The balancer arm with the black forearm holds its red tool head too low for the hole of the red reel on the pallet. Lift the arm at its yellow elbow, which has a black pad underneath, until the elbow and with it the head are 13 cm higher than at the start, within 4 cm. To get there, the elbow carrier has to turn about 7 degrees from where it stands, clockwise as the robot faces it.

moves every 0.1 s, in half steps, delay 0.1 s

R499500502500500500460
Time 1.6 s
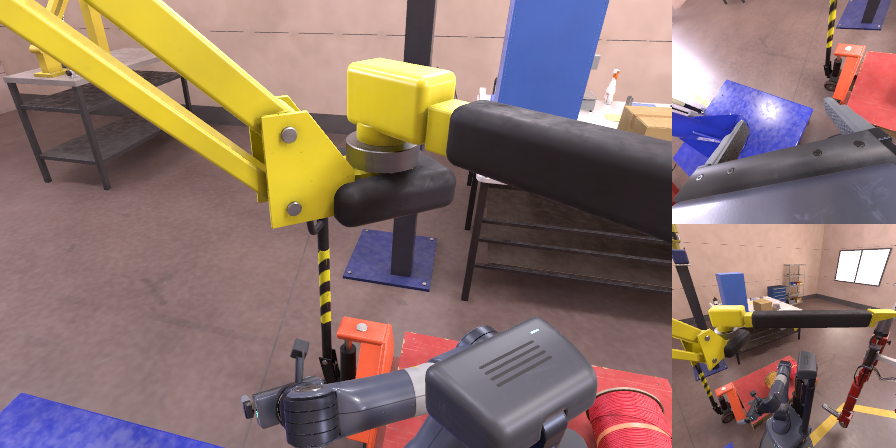C530 R470669387467564569592505539110e562647384

R502498510503502500460
R505498522508504499460
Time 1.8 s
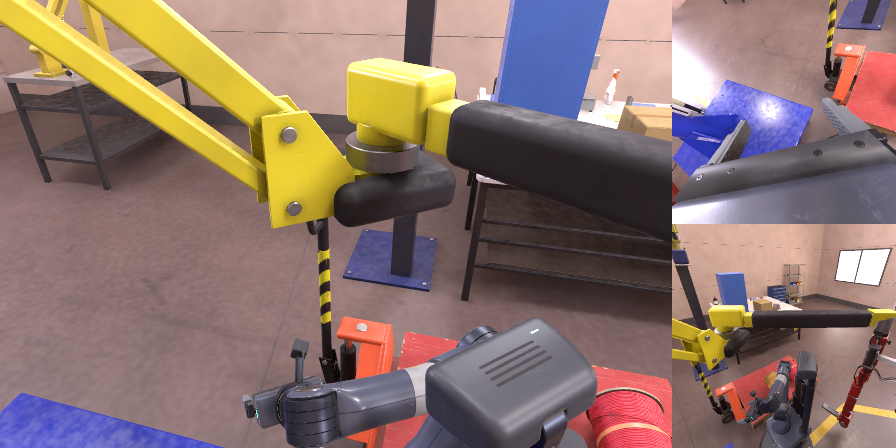C530 R470669387467564570592505539096e563647384

R510496542517506498460
R515492558523508498460
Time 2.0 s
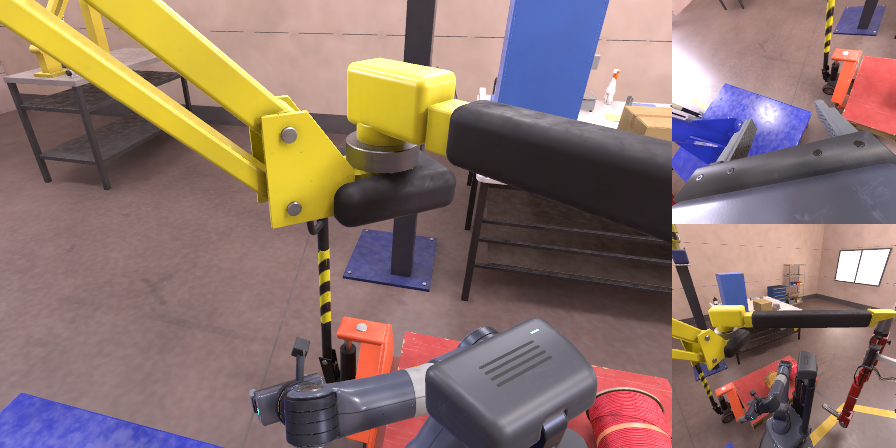C530 R471669390469561573593503538082e563647384

R519490572528512497460
R520488580531514497460
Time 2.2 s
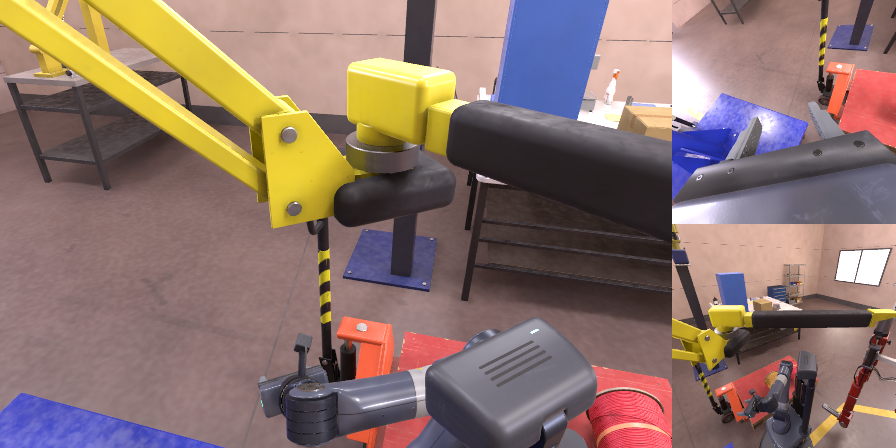C530 R472668397472555579594499535064e565648383

R520486586534514496460
R522486587537514496460
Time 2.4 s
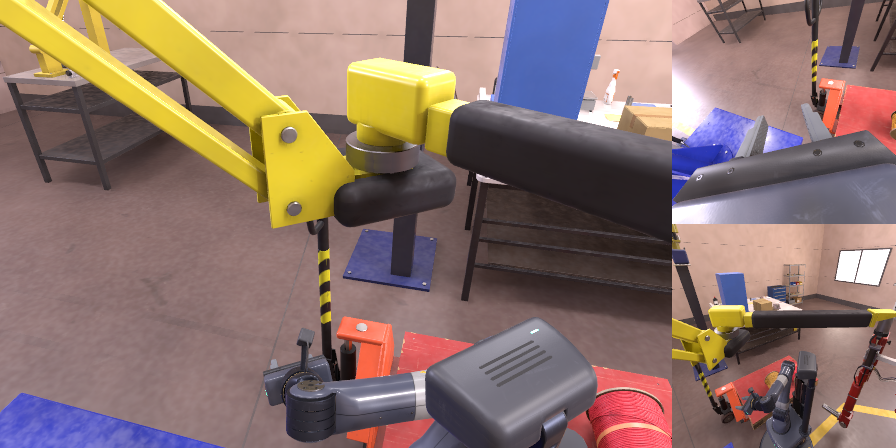C530 R475666408478543588596492528042e569648378

R523486586537514496460
R523486586535514498467
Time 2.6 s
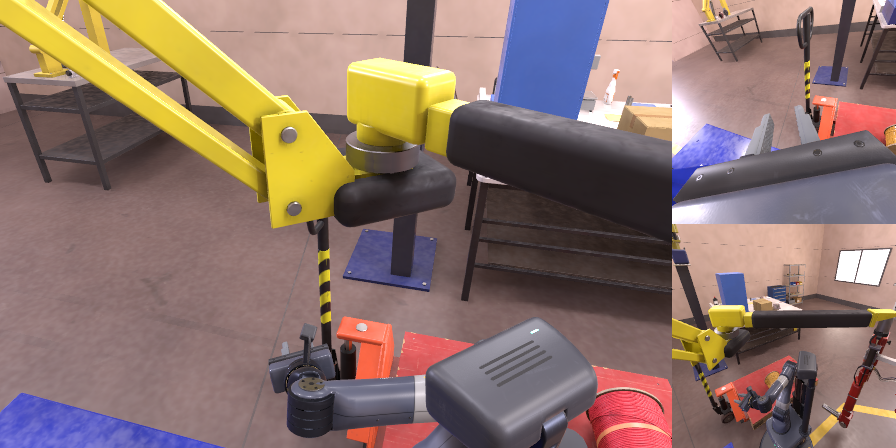C530 R477665415482533593597488523028e570649376

R523484583535514498500
R523484583535514495500
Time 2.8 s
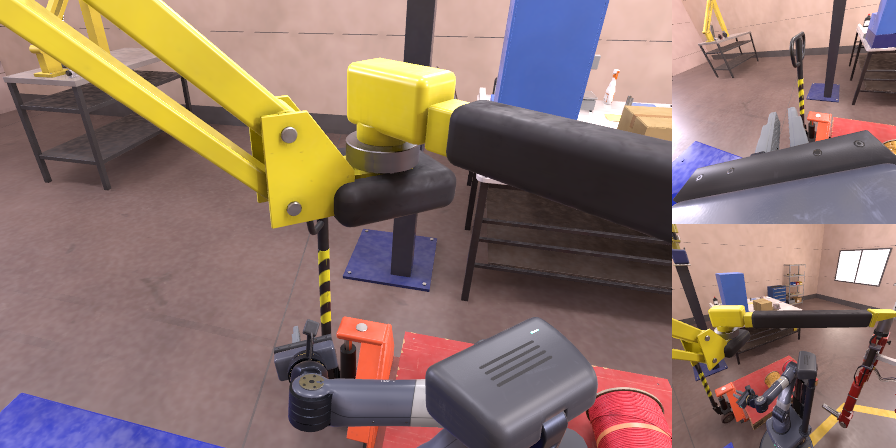C530 R480664424487522597598485516010e571649371

R521484582535514495500
R520484580535514498500
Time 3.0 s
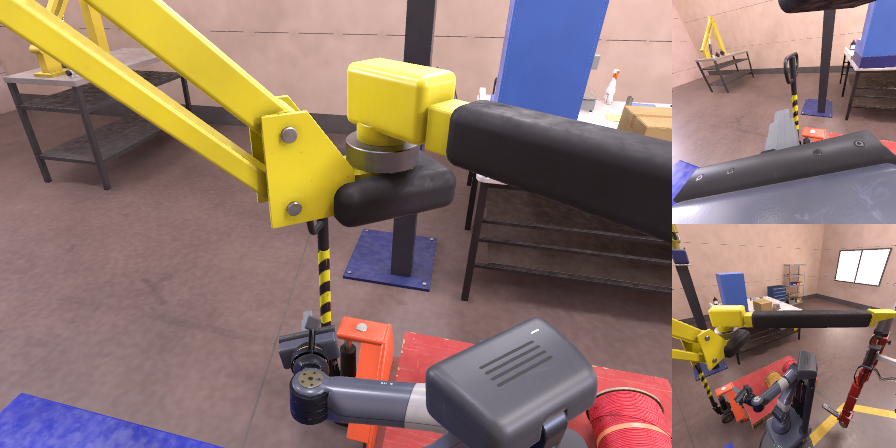C530 R482662433493509599598481509000e570648365

R521482579535514498500
R521482576535514498500
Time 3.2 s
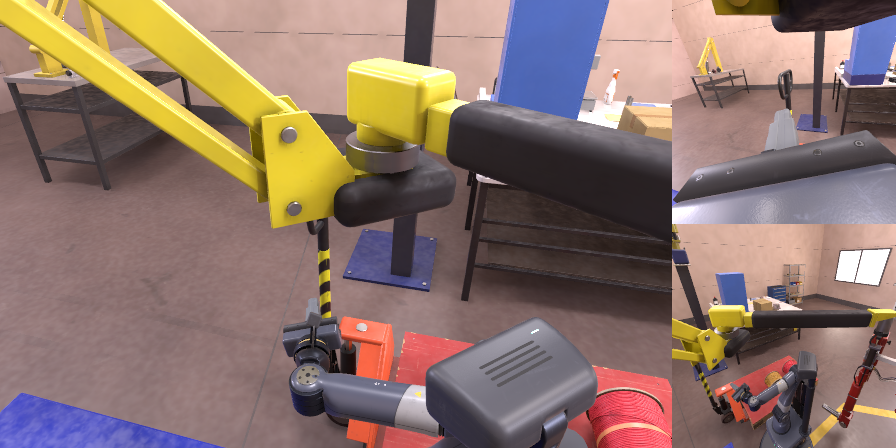C530 R485660441498496600598480501000e566647359

R521482576537514496500
R519484572534514496500
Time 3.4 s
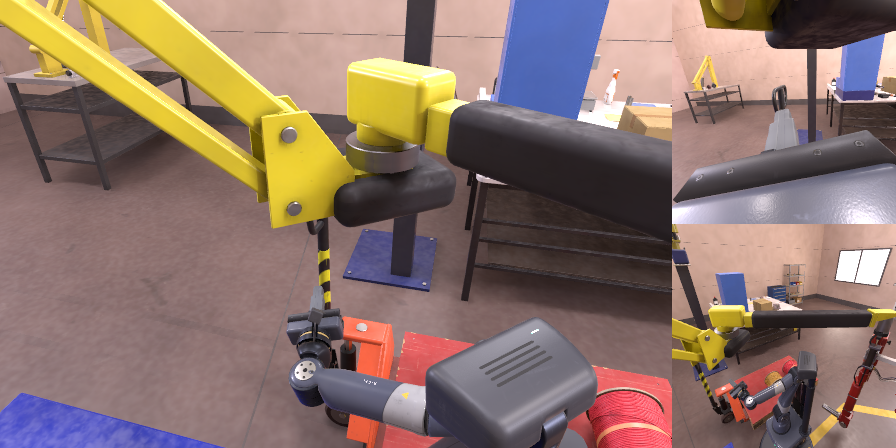C530 R487658449504483598598479493000e559645356

R520482568534514496500
R520480565535514498500
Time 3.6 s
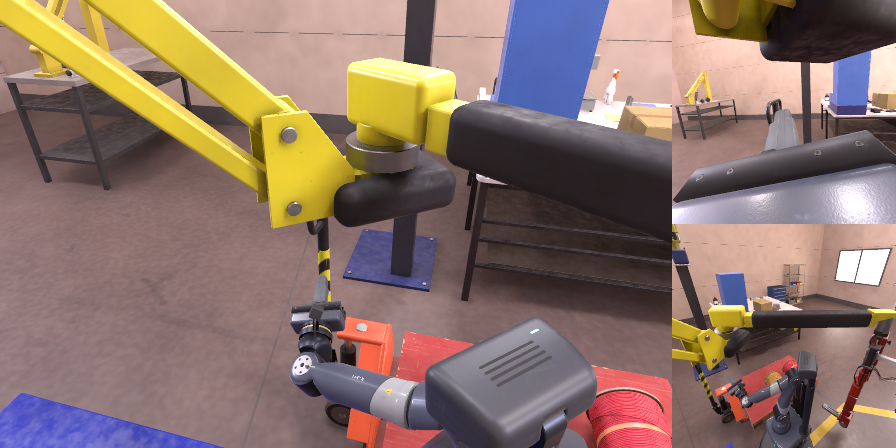C530 R490655458509468594596479483000e547642357

R518478564535516498500
R518478561534516496500
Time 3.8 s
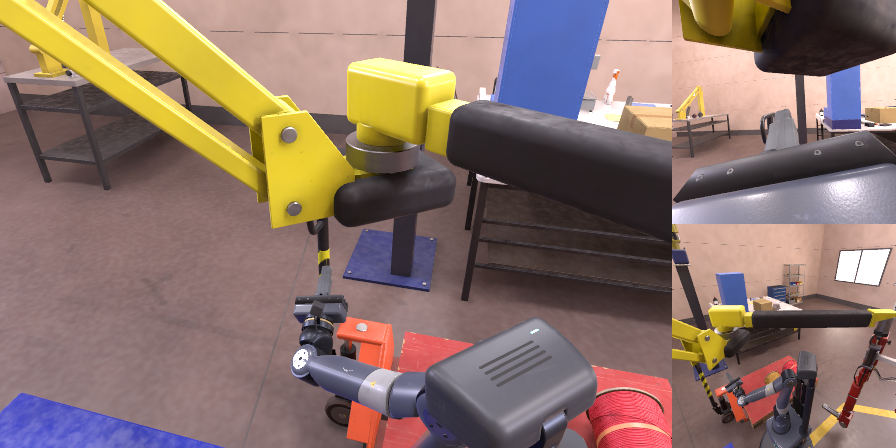C530 R492653465514456588595481475000e538640363

R519478556534514496500
R520478552537514496500
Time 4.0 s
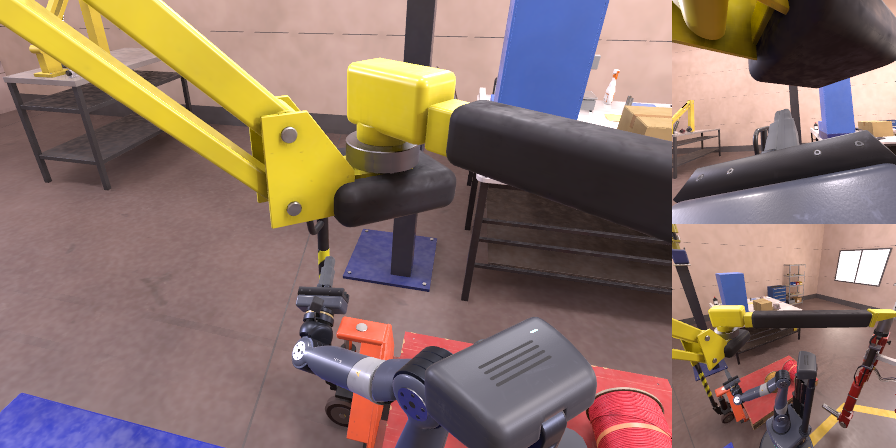C530 R493651470517447583594482469000e534640366

R516478547537514496500
R516476544534514496500
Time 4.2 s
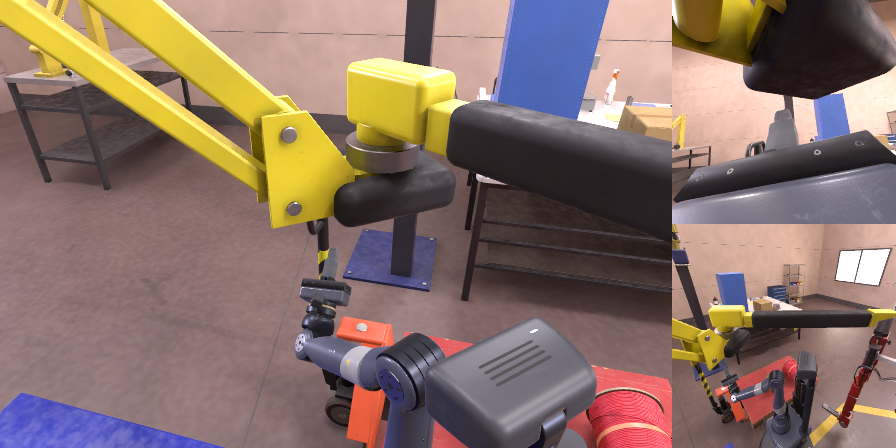C530 R496648477521434572591486461000e525641378

R516472541534516496500
R516470541535516498500
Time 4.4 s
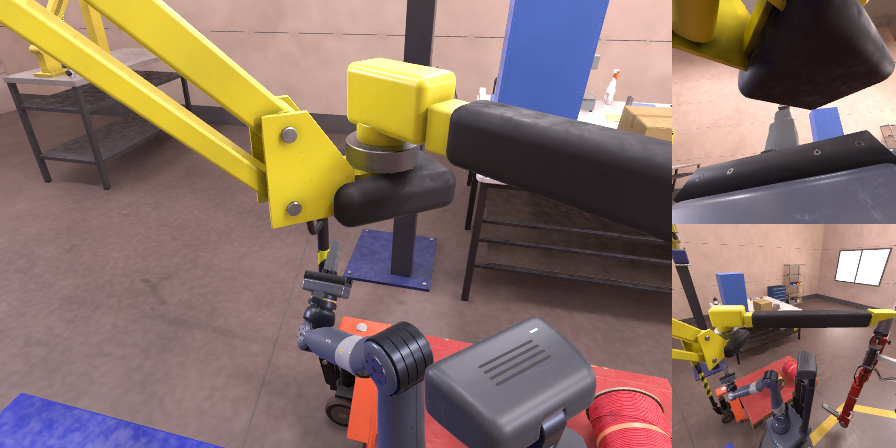C530 R497646480523427565589489456000e523641382

R516466541532514498500
R518458538528512497500
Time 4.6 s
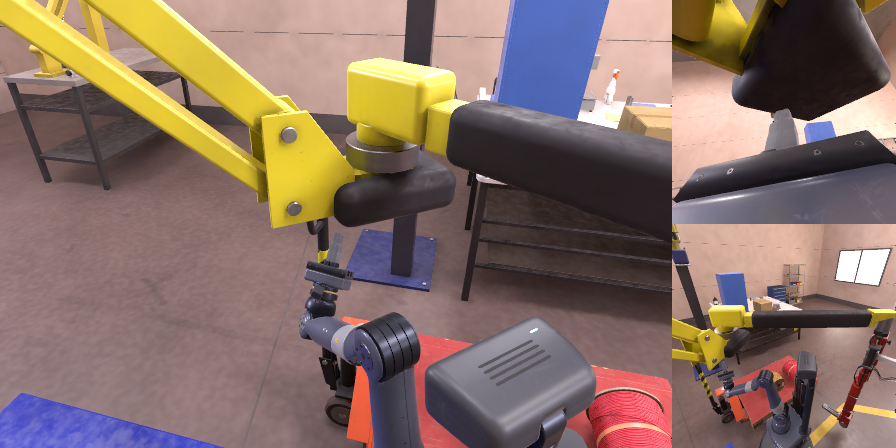C530 R498642485526419553586495450000e519644390

R516458528521508496500
R512464520513504497500
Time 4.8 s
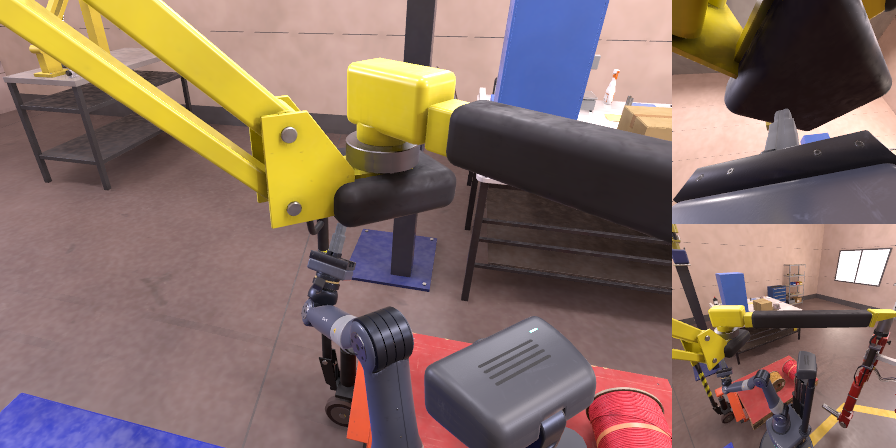C530 R500638489527414544584499446000e517646396

R505476509
hold
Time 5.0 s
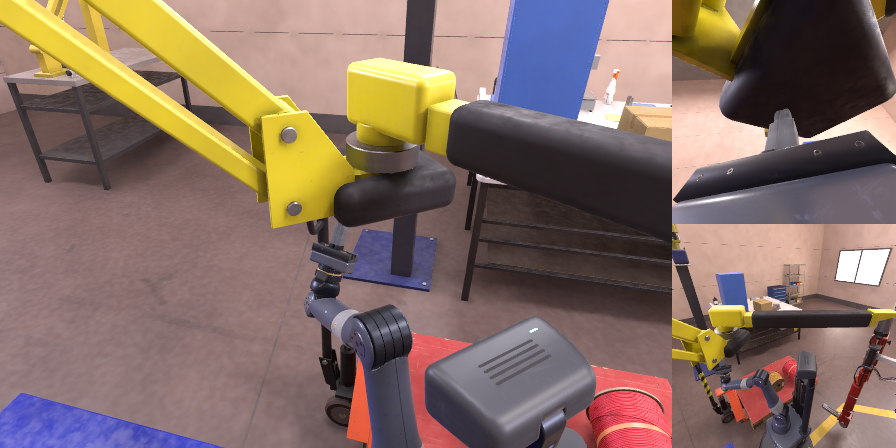C530 R501634491527413541584500445000e517647399

hold
hold
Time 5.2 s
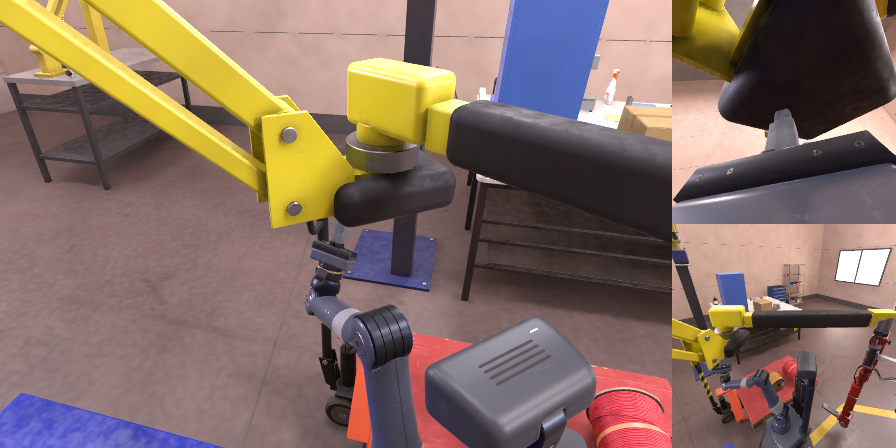C530 R501634491526413541584500445000e517647399

R507492503
R513484506
R518480507
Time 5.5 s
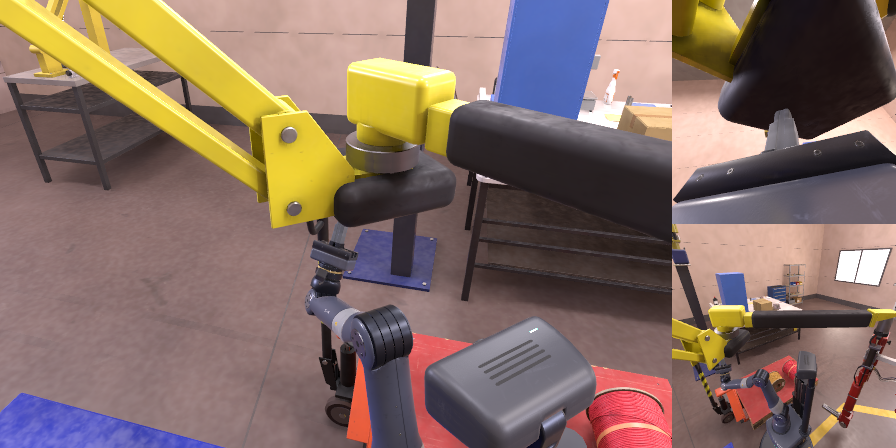C530 R502633491526413541584500445000e518646399

R519480505499500502500
R521480506
